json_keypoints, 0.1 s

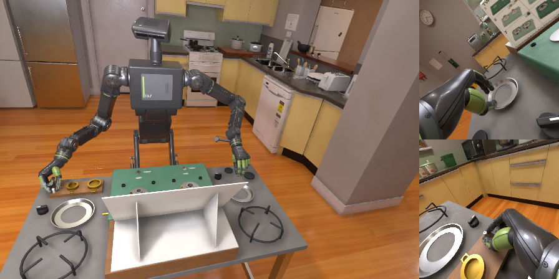R 431 -469 32, 72 27 -63, 36 -93 0, 0, tips 15 36 124, 16 58 126, 6 43 75, -10 40 66, -22 39 60. L 486 374 79, 43 1 -90, -90 0 -43, 21, tips 15 -29 125, 23 -65 126, 6 -65 125, -10 -40 66, -21 -39 60. Camera 1334 -94 799, -82 28 -50, 26 96 11
{"right": {"points": [344.3, -501.6, 108.4, 427.5, -459.5, 32.2, 434.6, -478.2, 32.3], "thumb": [15.4, 36.0, 124.5], "index": [15.7, 58.3, 125.9], "middle": [6.3, 43.5, 74.6], "ring": [-9.7, 40.2, 65.8], "little": [-21.7, 38.9, 59.5]}, "left": {"points": [434.9, 373.7, 187.8, 467.5, 374.3, 70.5, 504.9, 374.4, 88.2], "thumb": [15.1, -28.6, 124.5], "index": [23.4, -65.1, 125.5], "middle": [6.0, -65.0, 125.4], "ring": [-9.8, -40.3, 66.2], "little": [-21.5, -39.4, 59.7]}}

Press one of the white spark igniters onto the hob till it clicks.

{"right": {"points": [344.5, -501.7, 108.3, 427.6, -459.6, 32.0, 434.7, -478.3, 32.1], "thumb": [15.4, 41.0, 122.5], "index": [16.7, 53.4, 123.9], "middle": [6.3, 43.5, 71.6], "ring": [-9.7, 40.2, 63.8], "little": [-20.7, 38.9, 57.5]}, "left": {"points": [434.9, 373.6, 187.8, 467.5, 374.3, 70.5, 504.9, 374.4, 88.1], "thumb": [15.2, -28.5, 124.5], "index": [23.8, -65.8, 125.1], "middle": [6.0, -65.1, 125.5], "ring": [-9.9, -40.6, 66.4], "little": [-20.9, -39.4, 58.9]}}
